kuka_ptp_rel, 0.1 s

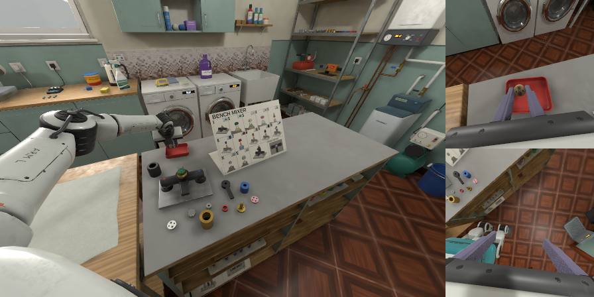R joints 10 132 23 109 -39 102 -150, 290 -332 431, 0 0 -100, 0 -100 0, 128. L joints 88 45 -117 50 -102 46 -121, 666 553 54, 41 35 -84, 65 -76 0, 31. Torso joints 376. Base. Head 22 38. Camera 150 33 558, 73 30 -61, 38 -93 0

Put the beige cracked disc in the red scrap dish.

L: PTP_REL {A1 -1.13, A2 -0.56, A3 0.08, A4 -1.02, A5 0.10, A6 -0.84, A7 0.03}
L: GRIP(26.1)
